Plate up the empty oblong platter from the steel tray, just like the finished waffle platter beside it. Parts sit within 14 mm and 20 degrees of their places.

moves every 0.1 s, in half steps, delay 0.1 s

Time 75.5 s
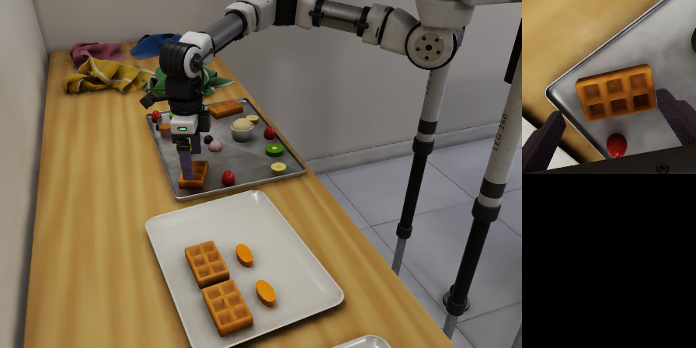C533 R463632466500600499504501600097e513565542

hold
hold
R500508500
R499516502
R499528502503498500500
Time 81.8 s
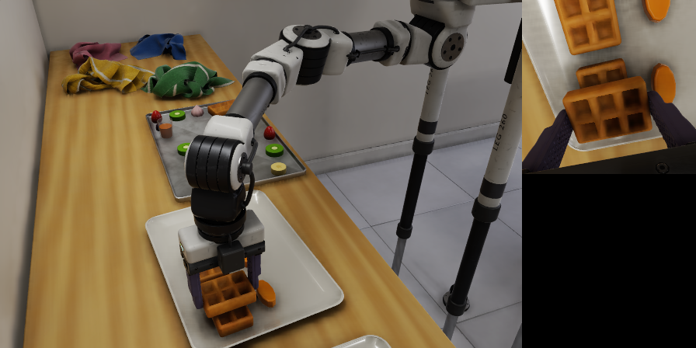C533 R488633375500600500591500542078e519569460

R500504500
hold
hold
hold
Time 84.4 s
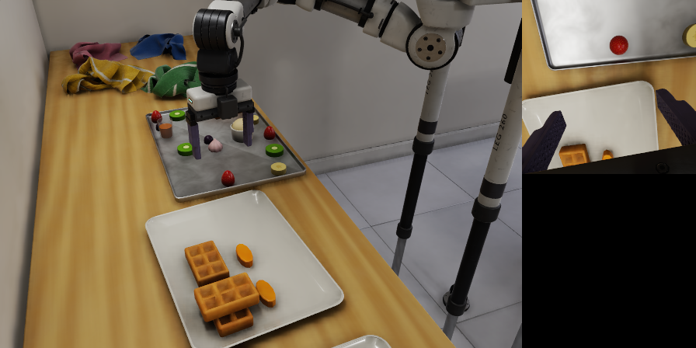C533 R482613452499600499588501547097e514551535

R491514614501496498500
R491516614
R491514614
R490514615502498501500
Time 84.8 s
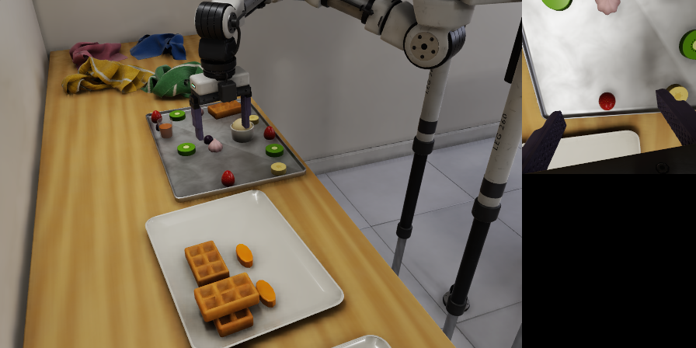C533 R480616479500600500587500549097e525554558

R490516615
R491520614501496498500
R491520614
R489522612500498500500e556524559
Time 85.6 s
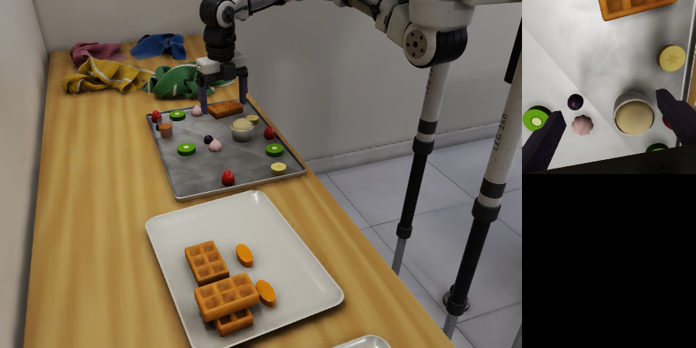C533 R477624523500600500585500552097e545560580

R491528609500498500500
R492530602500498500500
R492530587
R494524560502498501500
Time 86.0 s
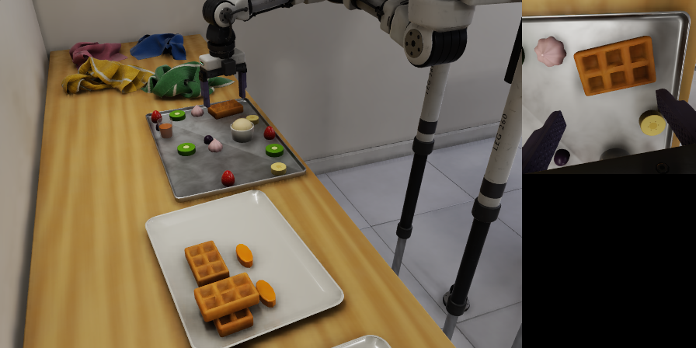C533 R475630545500600500584500553097e554563586

R497520535
R500512514500498500500
hold
hold
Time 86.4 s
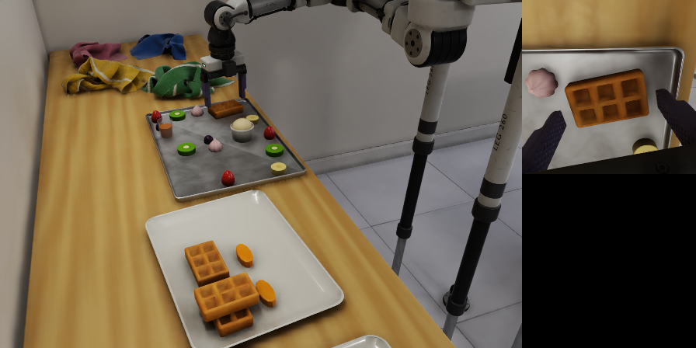C533 R474633551500600500584500555097e557566588

hold
hold
R498506499
R498514496500502500500
R498526496500504500500
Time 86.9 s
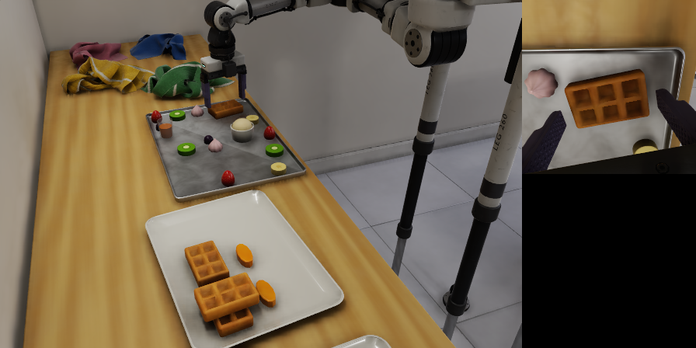C533 R474634551500600500584500554097e557566588

R498530499500504500497
R500524500501502498496
R500514500
hold
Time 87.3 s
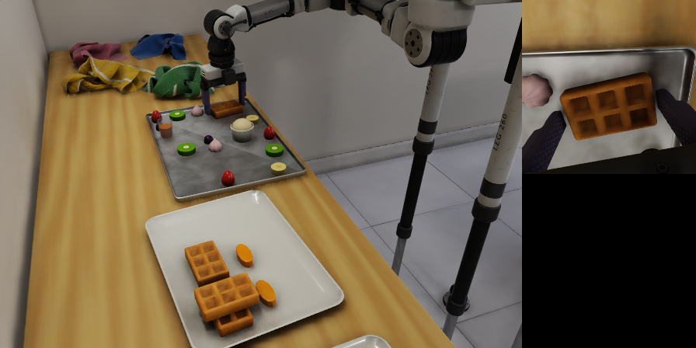C533 R474639551500600500585500553097e556568588

R500502500500500500497
hold
R500500500500500500497
hold
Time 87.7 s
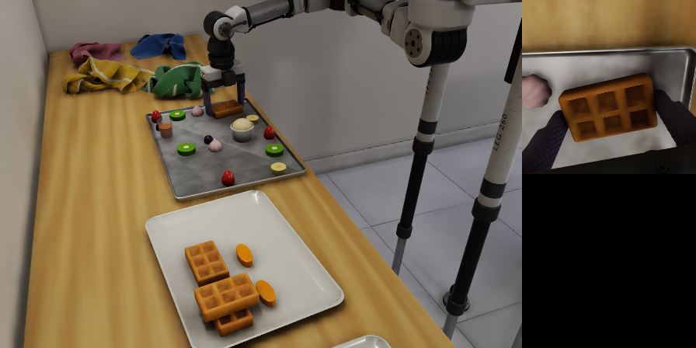C533 R474639551501600500585499553088e555569588

R500500500500500500497
hold
hold
R500500500500500500497
hold
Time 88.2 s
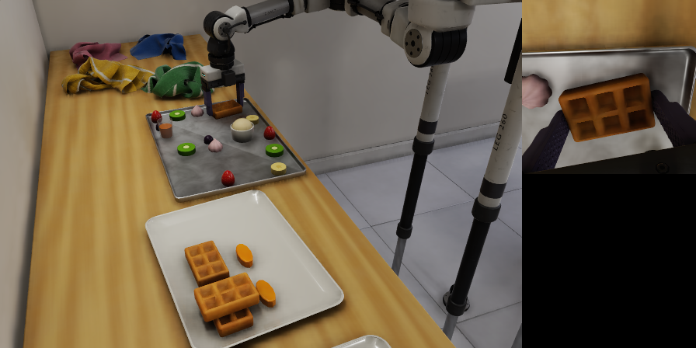C533 R474639551501600500585499553085e555569588

hold
R500500500500500500497
hold
hold
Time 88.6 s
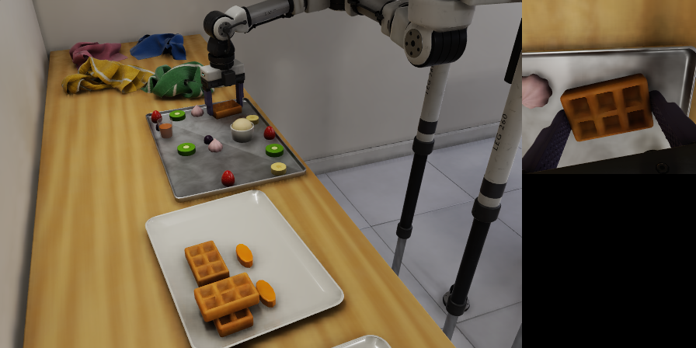C533 R474639551500600500585500553081e555569588

hold
R500500500500500500497
R500500500500500500496
hold
R500502500
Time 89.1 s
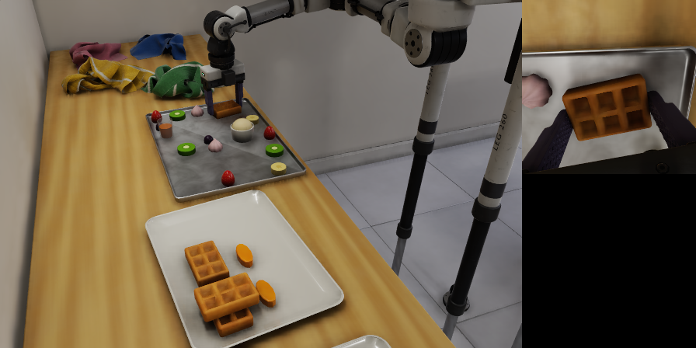C533 R474639551500600500585500553078e555569588

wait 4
R500490500
R501476496500502500500
R500454476
R502442452500502500500e490474490
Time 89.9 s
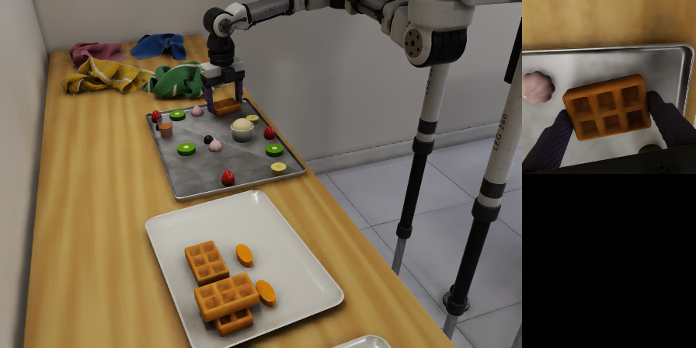C533 R474636550501600500585500552078e556567588

R501442425500502500500e476476483
R503452406500502500500
R502462394500502500500
R502470389500502500500
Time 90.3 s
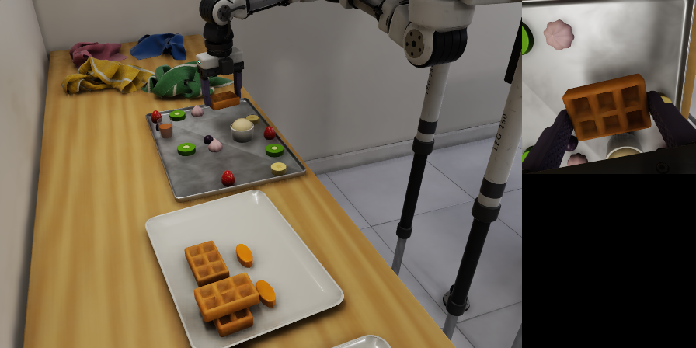C533 R474625534500600500586500551078e551562584

R502476389500502500500
R502480389499502502500
R504484387
R504486387500502500500
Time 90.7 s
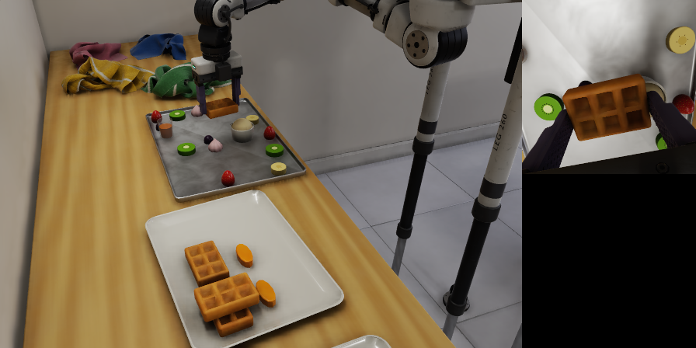C533 R475620511500600500587500550078e540558576

R504490387
R504492387498504499500
R504494387
R502494389e445502425
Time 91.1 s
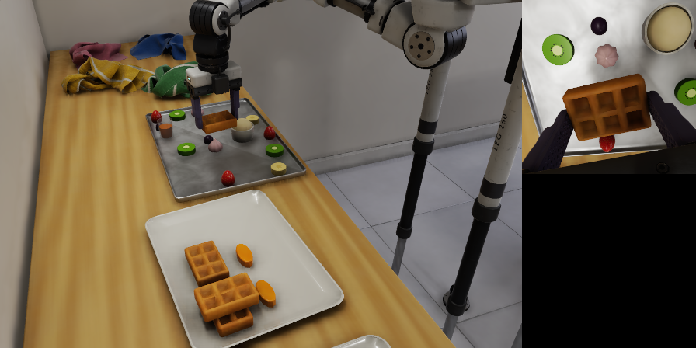C533 R475618488500600500588500548078e528555564

R504498387500502500500
R502500386
R504500387499502502500
R504500387499502502500
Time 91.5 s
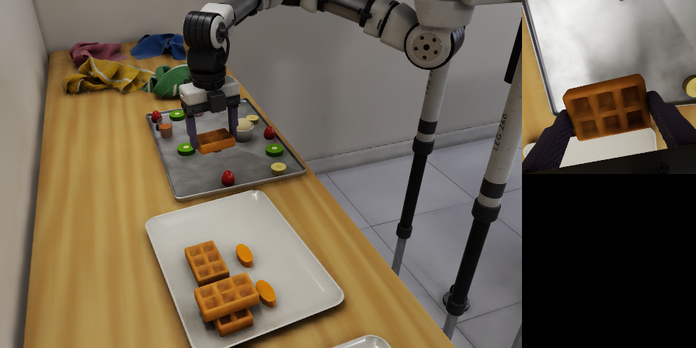C533 R476618464501600500588499547078e518555547

R504502387
R504506387500502500500
R504508387
R504508387499502502500
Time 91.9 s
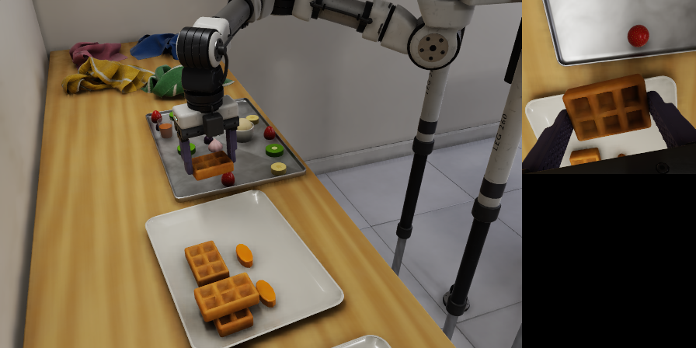C533 R476619441500600500589499545078e510555528

R504512387499502502500
R504514387500504500500
R504518390
R503522392499502502500
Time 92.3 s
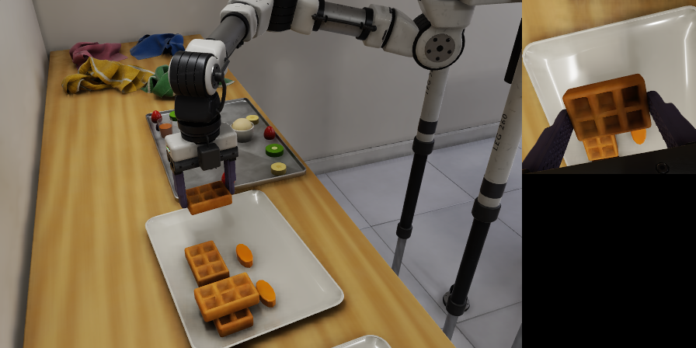C533 R477621418501600501590499544078e507558506

R503528402499502502500
R503532416
R501530447499502502500
R500526473
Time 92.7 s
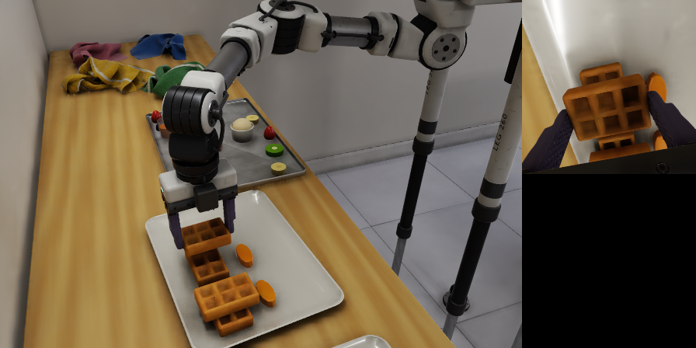C533 R478627399500600501590499543078e509563485

R499514492
hold
hold
hold
R500512500
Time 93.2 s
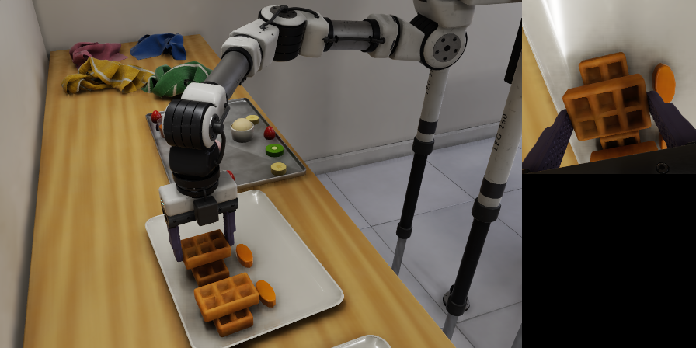C533 R478629397500600500591500542078e510565481

R500522497
R501522498
R500512500500500500515
R499506502
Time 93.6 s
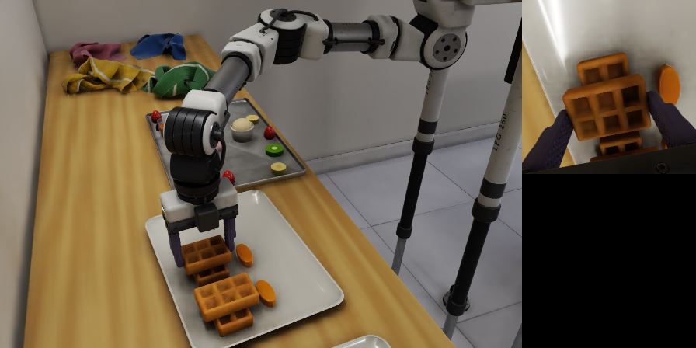C533 R478633396500600500591500542078e509567481

hold
hold
hold
hold
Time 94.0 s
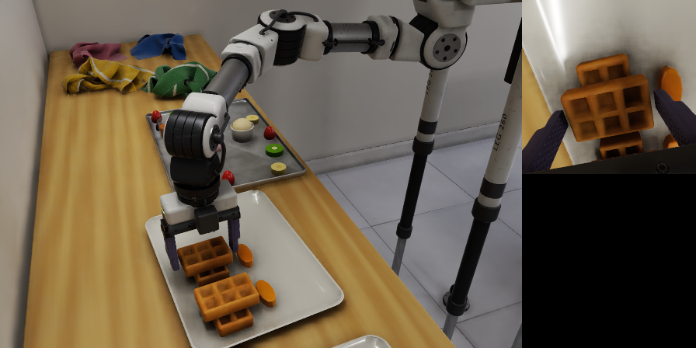C533 R478634396500600500591500542093e509568481

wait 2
R500486500
R499472502
R497448510500498500500
R494432523500496500500
R486434554500494500500
